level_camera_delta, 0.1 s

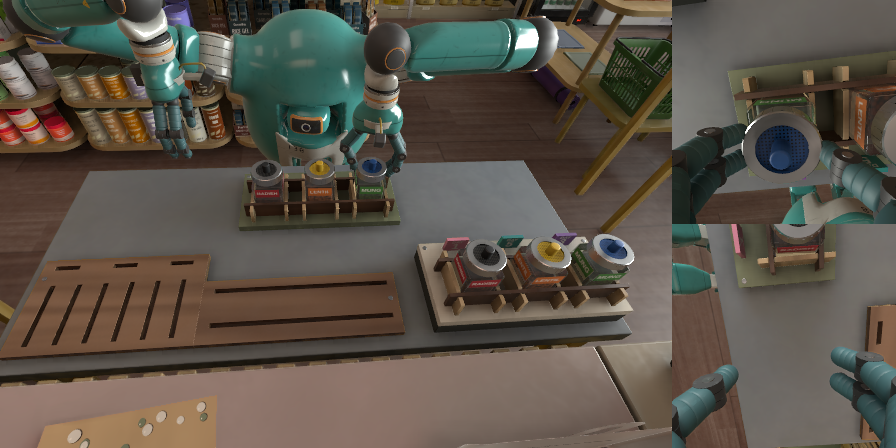R -267 412 547, 1 100 1, 5 1 -100, 74, tips 0 -46 145, 12 45 147, -12 45 147. L 90 478 551, 1 100 0, -100 1 9, 53, tips 0 35 145, 12 -36 146, -12 -35 146. Base. Camera 595, 3 77 63, 100 -4 0

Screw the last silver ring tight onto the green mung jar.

R500500500500500500501t500500500i500500500m500500500 L501501501500552501485t500466488i500528493m500528493
